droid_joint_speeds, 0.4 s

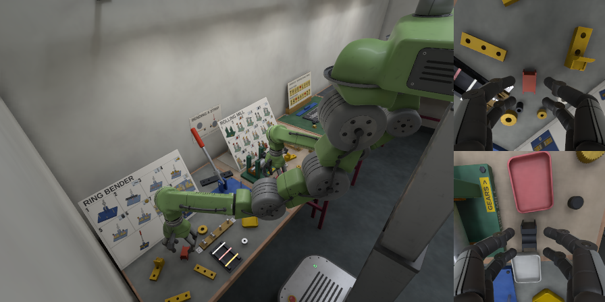R joints -26 -16 44 72 43 -123 -109, 414 -31 61, 0 1 -100, -100 3 0, 43, tips 19 -29 147, 18 30 146, -18 30 146, -18 -29 147. L joints 40 8 36 51 141 116 -38, 446 504 66, 0 0 -100, 76 65 0, 43, tips 18 29 147, 18 -29 147, -18 -29 147, -18 29 146. Torso joints 825. Base. Camera -61 698 841, 61 -55 -58, -71 -71 -7

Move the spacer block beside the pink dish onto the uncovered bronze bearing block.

[0.00, 0.06, -0.11, -0.06, -0.10, 0.16, -0.10, 0.66, 0.000, 0.000, 0.000, 0.000, 0.000, 0.000, 0.000, 0.000, 0.000, 0.000, 0.000, 0.000, 0.00, 0.00, 0.00, 0.00, 0.00, 0.00, 0.00, 0.66, 0.000, 0.000, 0.000, 0.000, 0.000, 0.000, 0.000, 0.000, 0.000, 0.000, 0.000, 0.000, 0.000, 0.000, 0.000, 0.000]
